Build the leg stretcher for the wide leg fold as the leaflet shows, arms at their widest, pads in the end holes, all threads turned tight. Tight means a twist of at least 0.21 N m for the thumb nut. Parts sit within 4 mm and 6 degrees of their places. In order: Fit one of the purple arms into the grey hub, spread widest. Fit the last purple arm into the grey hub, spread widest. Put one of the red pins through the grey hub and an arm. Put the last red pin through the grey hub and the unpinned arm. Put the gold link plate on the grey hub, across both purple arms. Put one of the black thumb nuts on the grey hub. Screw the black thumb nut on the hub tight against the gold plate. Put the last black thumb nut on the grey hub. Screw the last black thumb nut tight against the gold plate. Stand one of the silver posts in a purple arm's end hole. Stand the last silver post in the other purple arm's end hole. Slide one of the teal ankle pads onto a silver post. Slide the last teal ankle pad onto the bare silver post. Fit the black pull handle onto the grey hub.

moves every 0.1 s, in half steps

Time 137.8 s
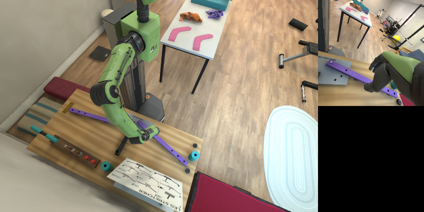C561 R489738325499600500574501567045t515517625i521577625m504576625r487576622e448630331

R498500501 B476501431
B474502424
R498498501 B473502419
B473502418
B473502420
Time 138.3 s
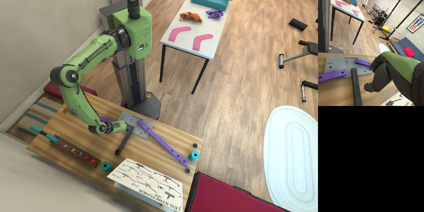C561 R441738333499600500590501544045t515517625i521577625m504576625r487576622e404630350

B473502422
B475502427
B478502434
B480501442
R504500499 B483501453
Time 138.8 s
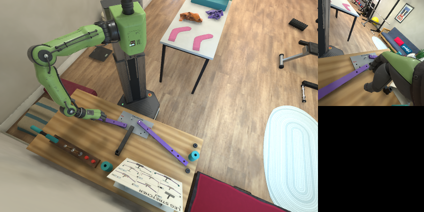C561 R405738350499600500597501523045t515517625i521577625m504576625r487576622e369630378

B487501463
B492501475
B496501488
R505500496
hold
